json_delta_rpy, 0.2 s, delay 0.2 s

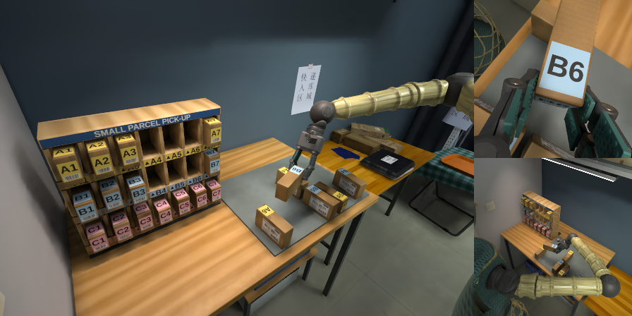R 627 -271 178, -1 52 -85, 100 1 -1, 42. Base. Camera 393 433 649, 51 -69 -51, -79 -61 4

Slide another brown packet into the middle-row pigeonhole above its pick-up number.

{"arm": {"position": {"x": 9.2, "y": 32.8, "z": 4.4}, "rotation": {"roll": 0.3, "pitch": 0.0, "yaw": -11.1}, "grip": 0.34}}
